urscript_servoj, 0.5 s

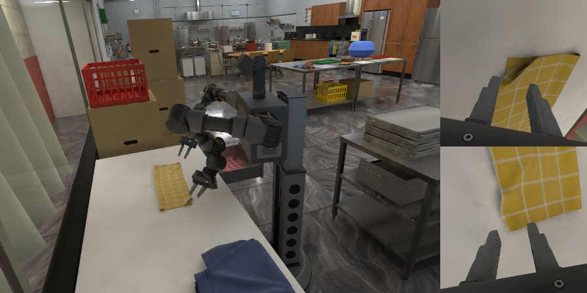R joints 95 68 -122 128 -33 -26 31, 472 -328 856, 48 29 -83, 84 12 53, 34. L joints 104 -9 -143 144 -69 -57 158, 403 134 856, 55 -12 -83, 84 13 53, 34. Torso joints 704. Base. Camera 367 1302 1604, -8 -91 -40, -99 11 -5
servoj([1.6574, 1.1926, -2.1246, 2.2255, -0.5684, -0.4553, 0.5481]) # right
rq_move(177) # right
servoj([1.8199, -0.1630, -2.4922, 2.5075, -1.2110, -0.9868, 2.7610]) # left
rq_move(177) # left
set_torso([0.704])
set_base([0.000, 0.000, 0.0000])

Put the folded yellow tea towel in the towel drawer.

servoj([1.9155, 1.0539, -2.0894, 2.2049, -0.9531, -0.1052, 0.9112]) # right
rq_move(167) # right
servoj([2.0155, 0.2197, -2.2103, 2.4759, -0.9078, -0.4672, 2.1940]) # left
rq_move(167) # left
set_base([0.000, 0.000, 0.0002])
